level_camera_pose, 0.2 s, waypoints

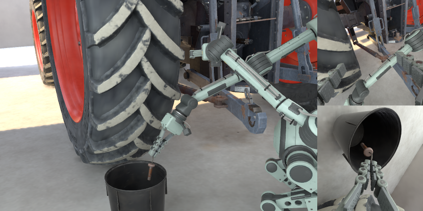R -43 552 1198, -60 77 -22, -66 -63 -40, 2. L 181 173 1188, 4 21 98, 100 1 -4, 116. Camera 885, -1 29 96, 100 4 0
R489638549440577478434437460002 L545543547504521598600501496116

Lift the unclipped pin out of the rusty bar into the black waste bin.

R489638549440577478434437460020
